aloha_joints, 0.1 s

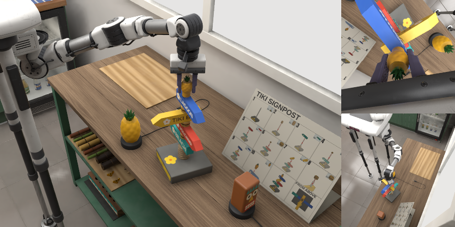R joints 33 112 83 49 77 109 40, 558 -546 356, 0 -1 -100, -81 59 0, 36. Torso joints 675. Base. Camera -100 -1319 1035, 48 63 -61, 80 -60 1
[0.574, 1.952, 1.446, 0.861, 1.344, 1.898, 0.706, 0.33, 0.675, 0.000, 0.000, 0.000]

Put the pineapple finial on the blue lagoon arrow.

[0.565, 1.941, 1.427, 0.881, 1.368, 1.902, 1.168, 0.00, 0.675, 0.000, 0.000, 0.000]
